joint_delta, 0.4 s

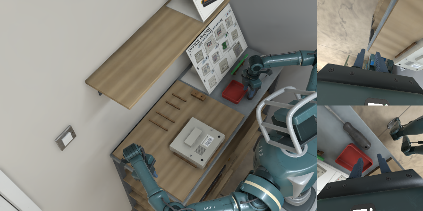R joints 115 81 -117 120 95 -83 -20, 362 -348 84, 1 7 -100, -85 53 3, 42. L joints 103 52 -101 78 -70 107 37, 462 336 148, -33 -6 -94, 16 -99 1, 30. Torso joints 366. Base. Camera -26 770 1639, 38 -42 -82, -81 -59 -8

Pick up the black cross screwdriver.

R485580521456486477096500 B500500500
